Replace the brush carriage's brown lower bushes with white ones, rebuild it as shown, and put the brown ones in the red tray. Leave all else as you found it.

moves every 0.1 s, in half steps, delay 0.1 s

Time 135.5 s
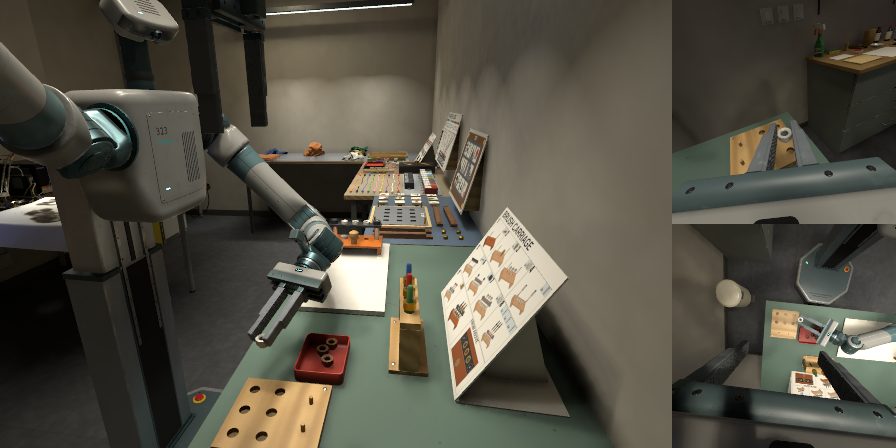C518 R467510380500600500521500598128e404472332 L462606402455538419413500549024e475594537

L543440632500498500500
L546448637500498500500
L547458640500496500500
L548468643500496500500
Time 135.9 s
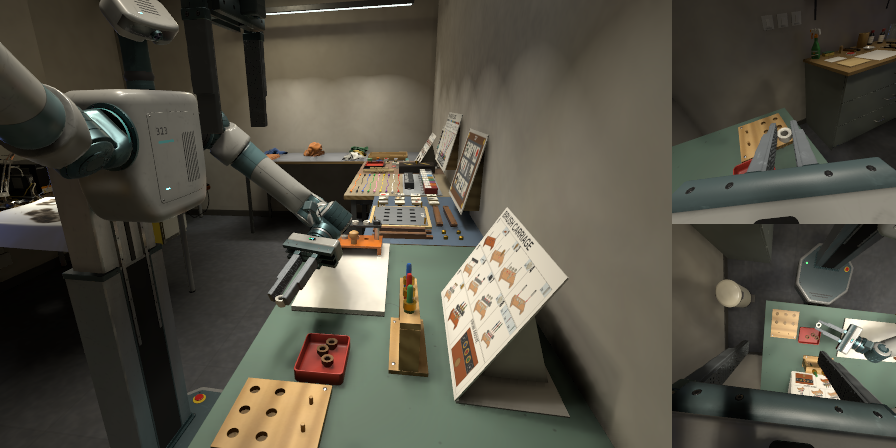C518 R467510380500600500521500598128e403472332 L469596422456539419412500547024e479589556

L548478643500494500500
L550486643500494500500
L550492643500494500500
L550496643500494500500
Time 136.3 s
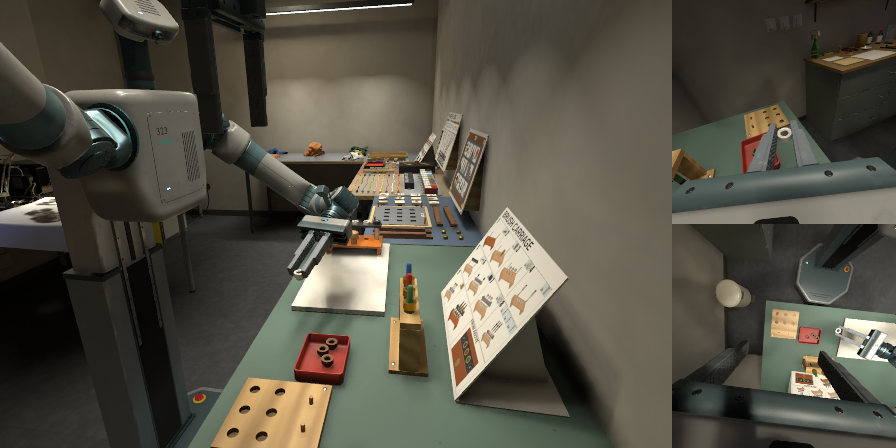C518 R467510380500600500521500598128e403472332 L477593445459539417410500544024e477585576

L550498643500492500500
L550500643500492500500
L550500643500492500500
L550498643500492500500
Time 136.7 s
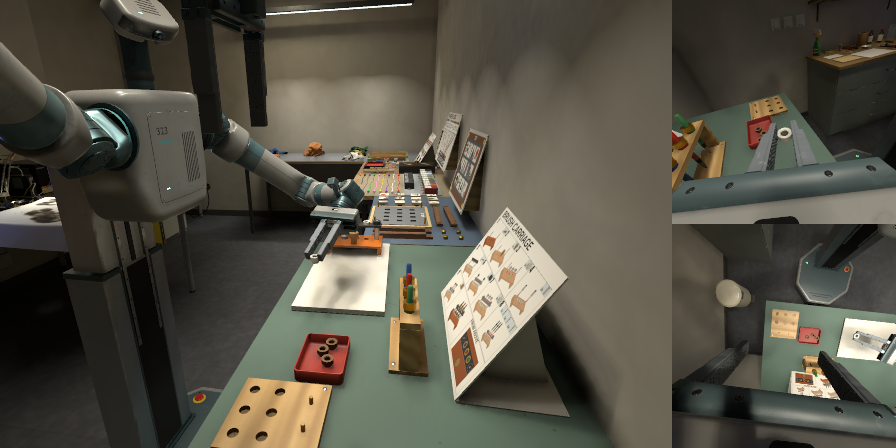C518 R467510380500600500521500598128e403473332 L485593467463539416408500540024e470580596

L550498643500492500500
L550498643500492500500
L550498643500494500500
L550500641500492500500
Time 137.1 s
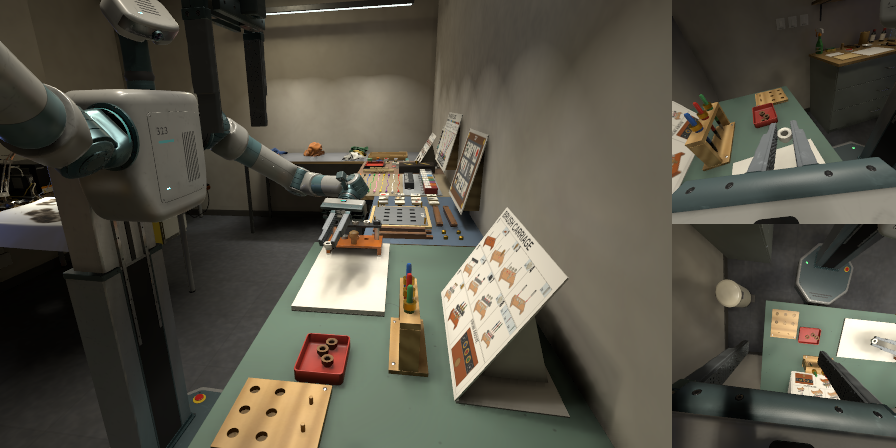C518 R467510380500600500521500598128e403473332 L493593490467539414407500536024e461573612

L549498641500492500500
L549498641500492500500e463450560
L550498641500492500500e467450554
L550498641500492500500
